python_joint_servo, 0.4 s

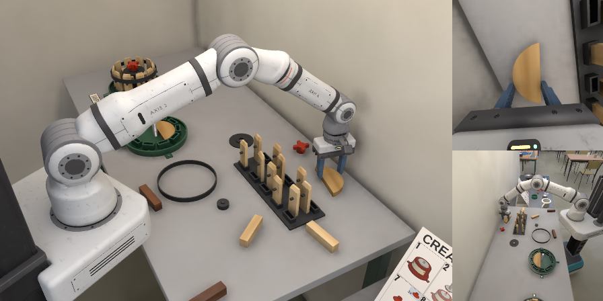R joints 28 65 64 0 51 -82, 670 -326 24, 1 0 -100, -80 60 0, 54. Torso joints 548. Base. Camera -333 -760 896, 62 51 -60, 63 -78 -2
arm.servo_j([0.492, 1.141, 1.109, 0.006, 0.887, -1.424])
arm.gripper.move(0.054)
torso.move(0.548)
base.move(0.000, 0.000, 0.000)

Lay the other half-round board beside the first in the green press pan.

arm.servo_j([0.492, 1.097, 1.124, 0.005, 0.916, -1.380])
arm.gripper.move(0.046)
